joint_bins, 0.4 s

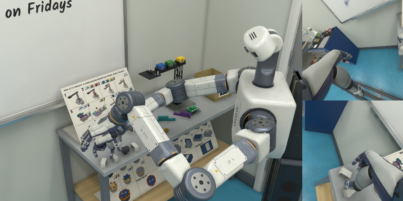R joints 73 7 -86 63 40 -63 62, 698 22 56, 3 -3 -100, 100 7 3, 35, tips 15 12 124, 15 81 125, 6 43 74, -10 40 66, -21 39 60. L joints 81 55 -53 99 66 -91 35, 599 310 331, 0 0 -100, -100 0 0, 96, tips 15 12 123, 21 -106 124, 4 -106 125, -13 -107 122, -28 -104 102. Torso joints 625. Base. Camera 287 1218 1039, 14 -86 -48, -99 -16 1

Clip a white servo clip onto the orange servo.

127 127 128 126 128 129 128 88 128 133 128 128 123 128 128 128 128 128 128 128 128 128 128 128 128 128 128 128 128 128 255 128 128 128 128 128 128 128 128 128 128 128 128 128 128 128 128 128 128 128
